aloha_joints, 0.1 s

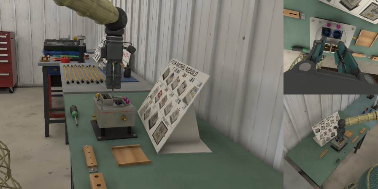R joints 116 18 70 100 -67 -76 51, 680 96 189, 0 -1 -100, 42 -91 1, 36. Torso joints 588. Base. Camera 1010 -857 413, -21 94 -26, 97 24 6
[2.031, 0.307, 1.221, 1.752, -1.163, -1.321, 0.882, 0.32, 0.588, 0.000, 0.000, 0.000]

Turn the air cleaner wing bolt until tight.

[2.034, 0.311, 1.231, 1.753, -1.159, -1.332, 0.882, 0.32, 0.587, 0.000, 0.000, 0.000]
